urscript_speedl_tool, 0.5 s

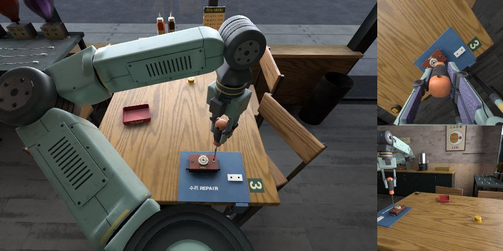R 89 388 307, 0 100 0, 72 0 -70, 31. Base. Head 0 50. Camera 597, 0 77 64, 100 0 0

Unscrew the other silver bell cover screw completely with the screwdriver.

speedl(in_tool([-0.002, 0.006, -0.001, 0.00, 0.00, 2.19]), a=5)
rq_move(209)
set_base([0.000, 0.000, 0.000])
set_head([0.00, 0.00])
